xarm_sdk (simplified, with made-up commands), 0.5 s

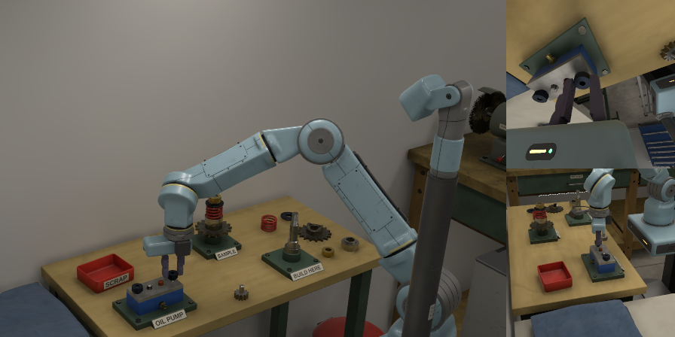R 487 363 87, 0 0 -100, -28 -96 0, 23. Base. Camera -824 1228 1029, 71 -58 -40, -61 -79 6
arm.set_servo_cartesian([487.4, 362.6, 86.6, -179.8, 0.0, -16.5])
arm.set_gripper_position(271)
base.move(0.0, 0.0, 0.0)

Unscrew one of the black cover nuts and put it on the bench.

arm.set_servo_cartesian([491.1, 359.9, 88.7, -179.6, -0.1, 5.4])
arm.set_gripper_position(439)
base.move(-0.1, 0.0, 0.0)
